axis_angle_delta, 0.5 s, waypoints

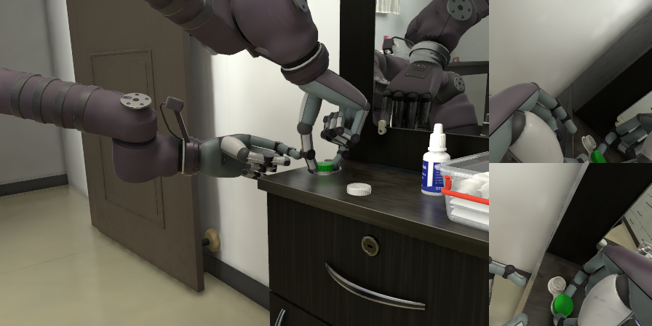R 714 -412 639, 7 11 -99, 85 -53 0, 12, tips 15 23 139, 15 62 140, 7 38 66, -9 37 57, -23 36 52. L 725 -344 639, 10 -99 -12, -99 -10 1, 18, tips 15 -18 139, 15 -65 141, 7 -35 80, -9 -32 70, -22 -32 63. Camera 92 -680 789, 81 54 -21, 55 -84 -4

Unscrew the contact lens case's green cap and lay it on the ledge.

right position: -0.1 -0.3 0.0; rotation: 0.00 -0.01 1.00 24.2; gripper: 0.0; thumb: 0.0 1.5 -0.3; index: 0.2 -1.4 -0.5; middle: 0.0 0.0 0.0; ring: 0.0 0.0 0.0; little: 0.0 0.0 0.0
left position: -0.1 -0.1 0.0; rotation: 0.04 0.03 -1.00 3.4; gripper: 1.8; thumb: 0.0 0.0 0.0; index: 0.0 0.0 0.0; middle: 0.0 0.0 0.0; ring: 0.0 0.0 0.0; little: 0.0 0.0 0.0
